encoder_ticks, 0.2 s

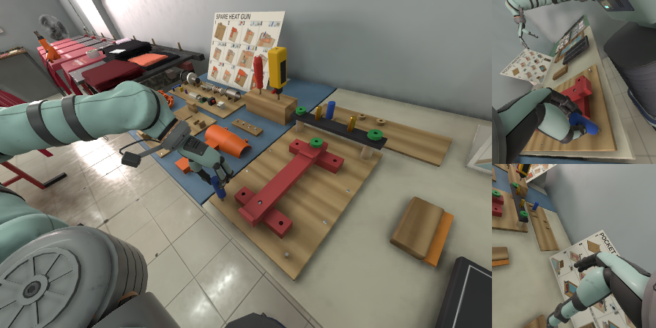R joints 108 91 -62 106 124 -89 51, 540 -272 1085, 0 0 -100, 94 34 0, 81, tips 13 -10 103, 18 89 104, 3 90 105. L joints 104 127 -89 138 150 -63 -33, 340 294 936, -1 -2 -100, -34 94 -2, 14, tips 12 -25 104, 20 -52 105, 5 -52 105. Torso joints 144. Base. Head 36 35. Camera 200 52 1252, 49 49 -72, 57 -81 -15
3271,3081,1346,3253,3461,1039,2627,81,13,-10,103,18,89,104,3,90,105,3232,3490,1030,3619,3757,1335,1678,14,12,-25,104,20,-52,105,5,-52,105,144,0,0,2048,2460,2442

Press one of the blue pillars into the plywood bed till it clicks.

3271,3081,1346,3253,3461,1039,2627,81,13,-10,103,18,89,104,3,90,105,3232,3496,1024,3620,3766,1336,1667,0,14,-46,97,18,-40,101,5,-43,101,144,0,0,2048,2460,2442
